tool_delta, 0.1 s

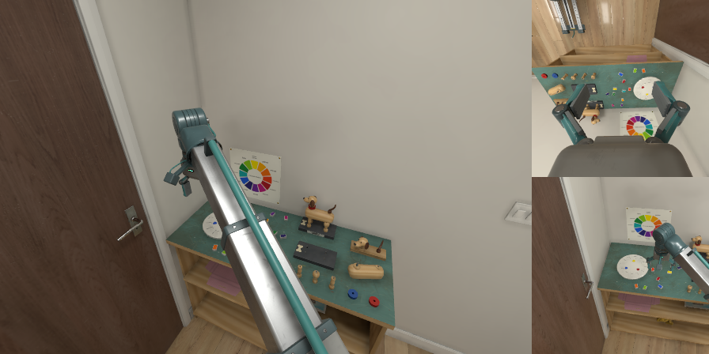R -186 403 555, 0 100 1, -92 0 39, 96. Base. Camera 894, 0 51 86, 100 0 0

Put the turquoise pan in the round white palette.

R500500500 B552500500
